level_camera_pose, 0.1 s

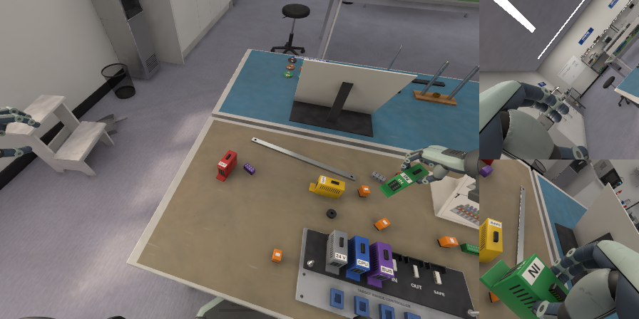R 448 461 307, -4 100 9, -44 -10 89, 28, tips 13 18 104, 20 59 105, 5 59 105, -9 36 47. L -422 312 296, 23 76 61, -26 65 -72, 40, tips 13 -13 104, 20 -65 106, 6 -66 105, -8 -34 55. Base. Head 0 53. Camera 1494, 0 80 61, 100 0 0
R612615327496600509456490589028t500500500i500500500m500500500r500500500 L395578324523576561474565428040t500500500i500500500m500500500r500500500 B500500500 E500500

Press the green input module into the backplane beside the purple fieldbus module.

R610615312493599509441489580014t502522493i499488497m500488496 L395578324523576561474565428041r500500499
